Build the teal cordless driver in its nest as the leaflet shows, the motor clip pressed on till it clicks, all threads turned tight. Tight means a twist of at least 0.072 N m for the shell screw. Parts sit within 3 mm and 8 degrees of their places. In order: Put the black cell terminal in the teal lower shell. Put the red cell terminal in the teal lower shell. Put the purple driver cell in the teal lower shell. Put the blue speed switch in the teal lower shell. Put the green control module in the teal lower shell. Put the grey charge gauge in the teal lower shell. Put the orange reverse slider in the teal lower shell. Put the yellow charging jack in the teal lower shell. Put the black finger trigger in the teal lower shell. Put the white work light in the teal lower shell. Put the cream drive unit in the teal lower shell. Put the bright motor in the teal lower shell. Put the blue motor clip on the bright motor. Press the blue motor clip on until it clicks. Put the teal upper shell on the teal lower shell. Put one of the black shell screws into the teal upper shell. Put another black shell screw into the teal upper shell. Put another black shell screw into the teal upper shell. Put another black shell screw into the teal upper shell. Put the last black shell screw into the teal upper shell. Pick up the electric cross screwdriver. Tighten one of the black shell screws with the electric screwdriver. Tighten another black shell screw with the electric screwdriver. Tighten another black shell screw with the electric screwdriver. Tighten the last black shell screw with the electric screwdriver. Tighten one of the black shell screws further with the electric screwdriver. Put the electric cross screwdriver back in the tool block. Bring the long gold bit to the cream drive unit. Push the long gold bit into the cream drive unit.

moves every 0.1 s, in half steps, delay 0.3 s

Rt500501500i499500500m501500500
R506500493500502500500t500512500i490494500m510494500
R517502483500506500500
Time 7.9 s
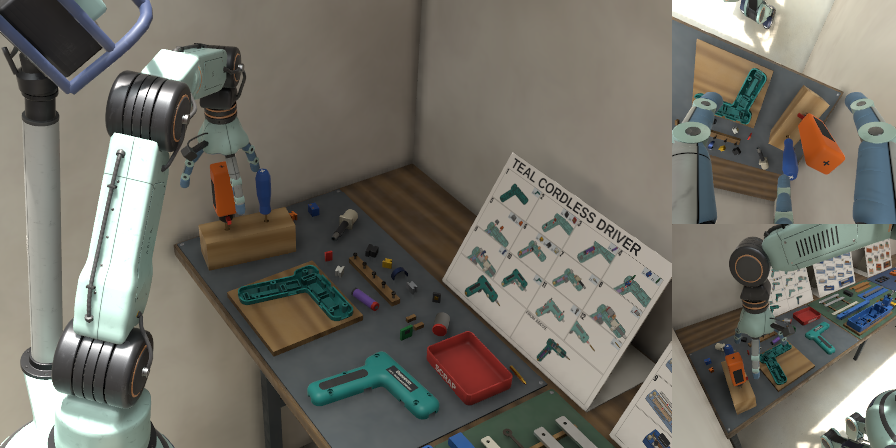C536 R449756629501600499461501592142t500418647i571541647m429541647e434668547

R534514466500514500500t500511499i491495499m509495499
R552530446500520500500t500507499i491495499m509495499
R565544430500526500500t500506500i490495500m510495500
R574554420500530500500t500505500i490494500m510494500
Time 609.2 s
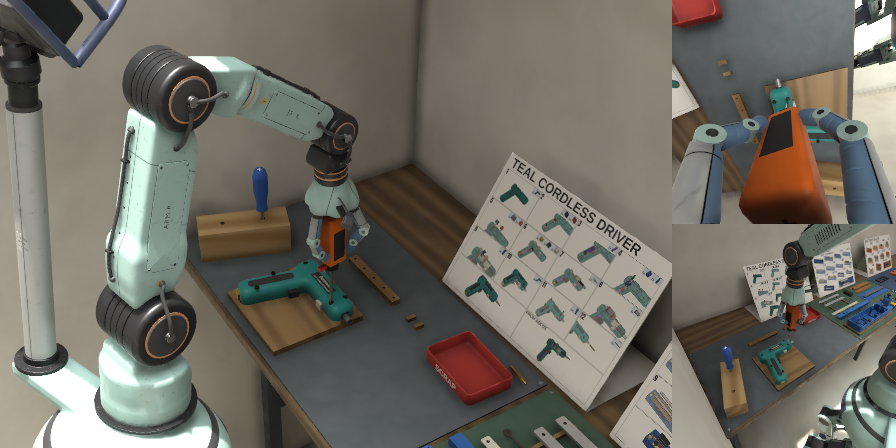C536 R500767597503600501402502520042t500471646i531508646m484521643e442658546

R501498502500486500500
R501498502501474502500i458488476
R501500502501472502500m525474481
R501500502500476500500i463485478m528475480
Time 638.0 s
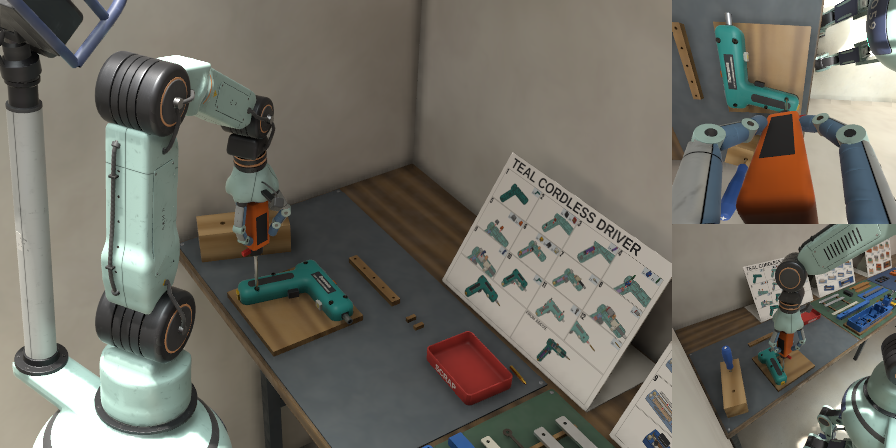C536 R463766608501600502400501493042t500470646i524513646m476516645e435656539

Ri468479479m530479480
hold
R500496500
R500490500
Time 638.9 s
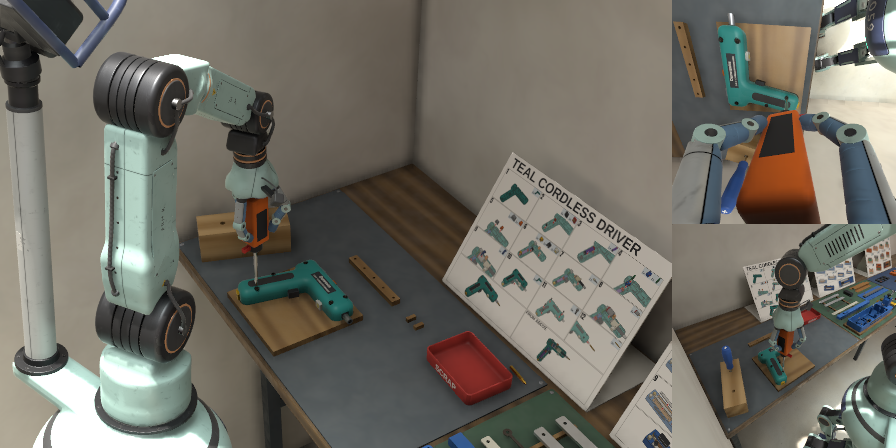C536 R463764608501600502400501492042t500470646i525512646m477517644e434656538

R446480604501438502500
R443482609501432502500
R443482608501432502500
R448484599503438501500
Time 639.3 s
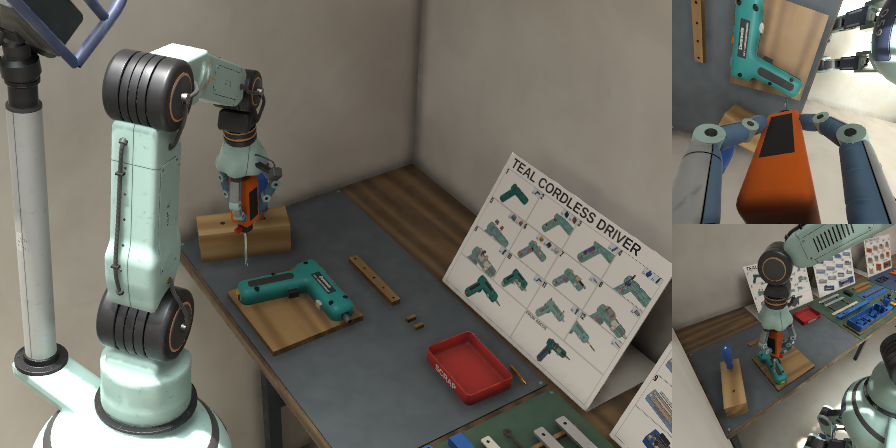C536 R457759620501600501406501467042t500470646i526512646m477517644e436657544

R456486585503448501500
R466490567503460501500
R478496543503474501500
R487498522500484500500
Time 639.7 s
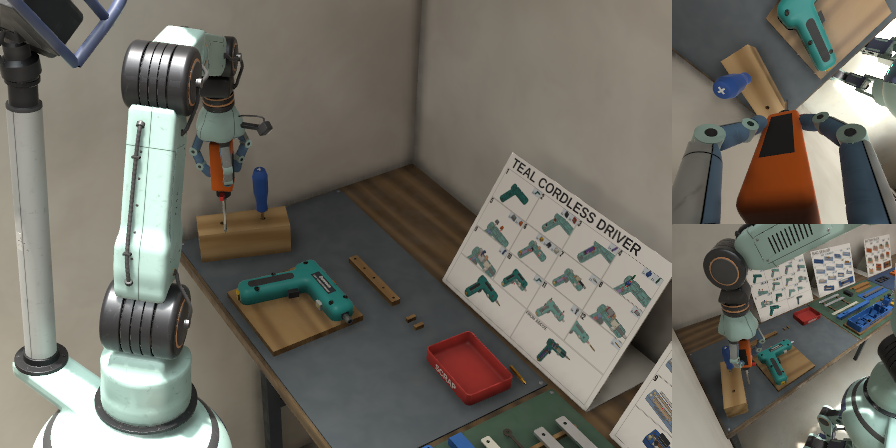C536 R445756643500600500433500426042t500470646i526512646m477517644e437662561

hold
R501498502
R502498499503500501500
hold
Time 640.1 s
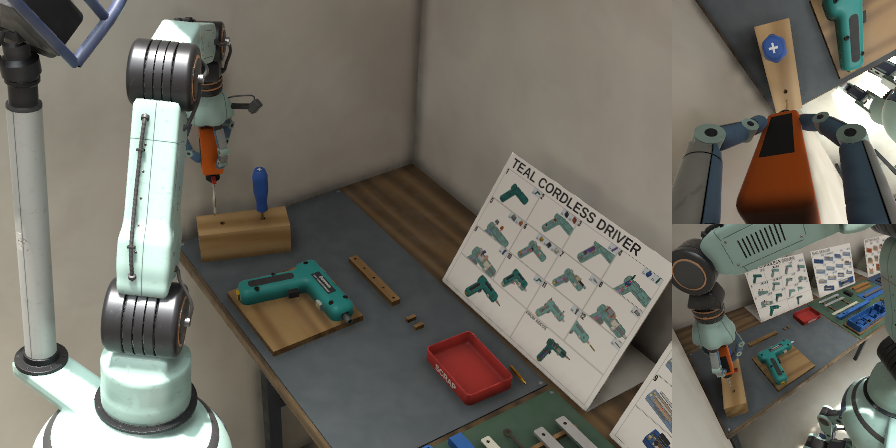C536 R439755654499600500451500413042t500470646i526512646m477517644e436666570

R500498500
R503500501
R506504500
R510508498500498500500
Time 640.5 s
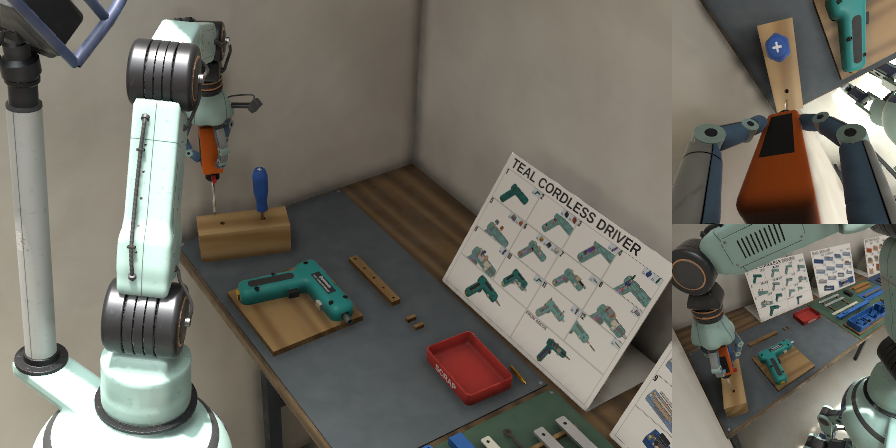C536 R439755654499600501451501413042t500470646i526512646m477517644e436665570

R515514499501498497500
R515518499501498497500
R506520500
R502518499
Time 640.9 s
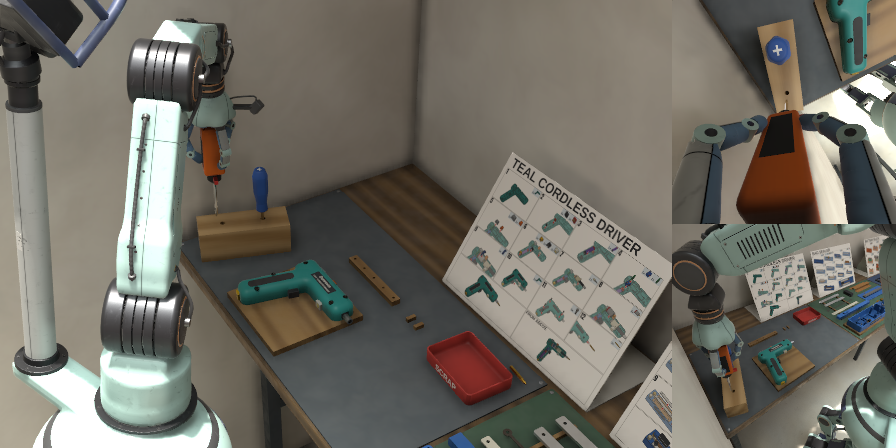C536 R441756654499600501452501412042t500470646i526512646m477517644e437666570

R500512500
R500506500
hold
hold
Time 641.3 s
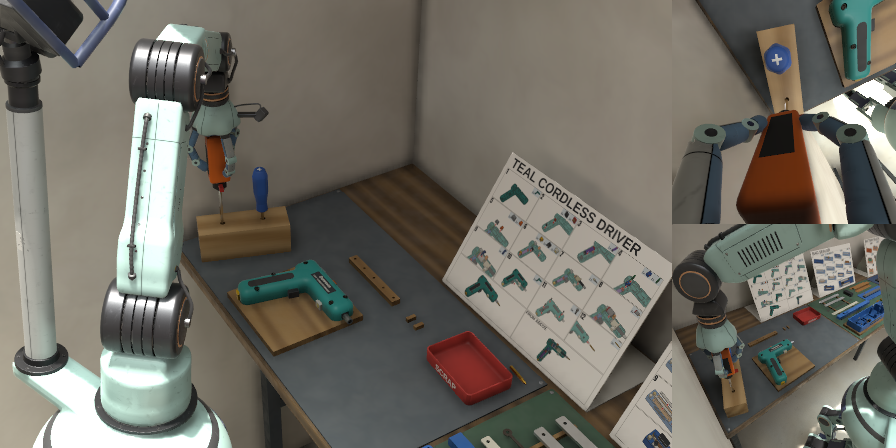C536 R443761654500600502453501412042t500470646i526512646m477517644e437666571

hold
R500508500
R500520500
R500532500
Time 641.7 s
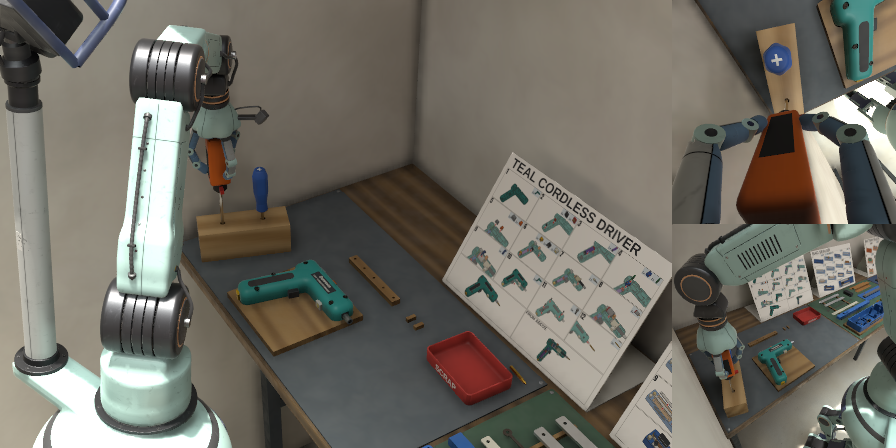C536 R443762654500600502453502412042t500470646i526512646m477517644e437666572

R500538500
R500538500
R500532500
R500524500
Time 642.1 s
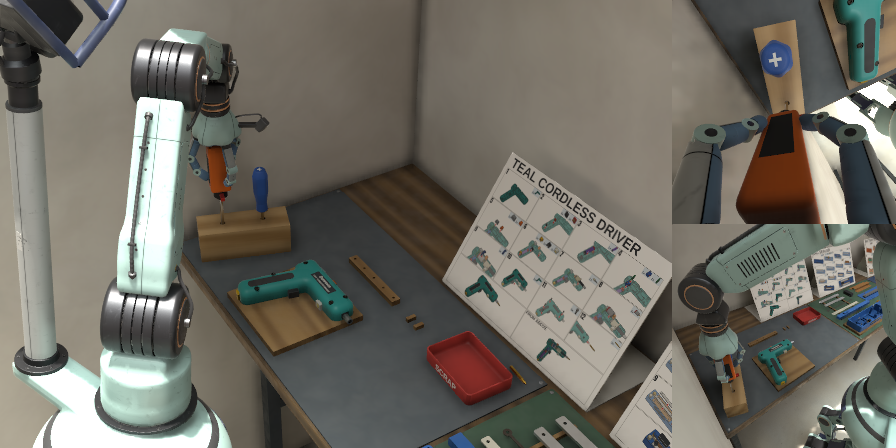C536 R443767654500600502453501412042t500470646i526512646m477517644e438667573

R500518500
R500512500
R500508500
hold
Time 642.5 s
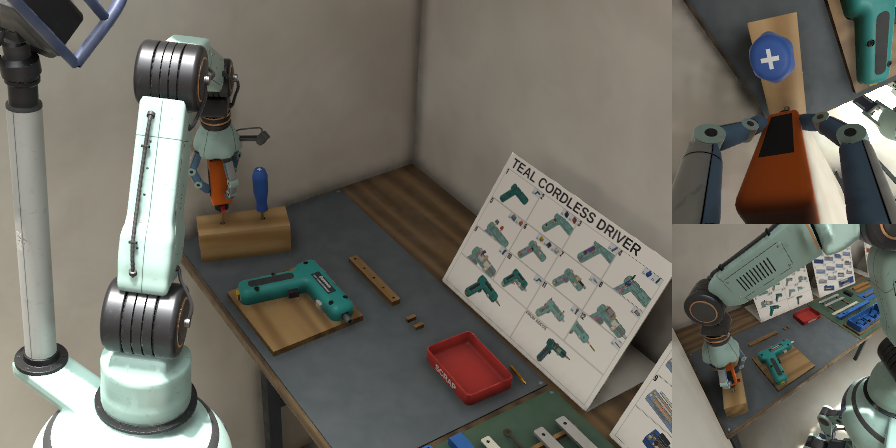C536 R443774654500600502453501412042t500470646i526512646m477517644e438669576

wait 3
R500498500
R500500500
hold
R500502500
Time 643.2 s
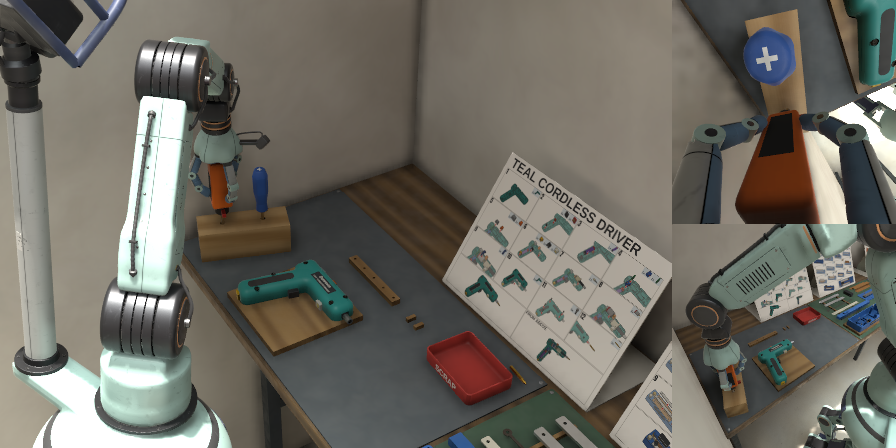C536 R443776654500600502453501412042t500470646i526512646m477517644e438670577

R500498500
Rm529478481
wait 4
R500500500t500523491i474483486m525482485
Rt500510499i485490495m513489497
Rt500483506i508505504m485505507
Rt500457503i537524504m463518506
Rt500457501i542528500m461520503
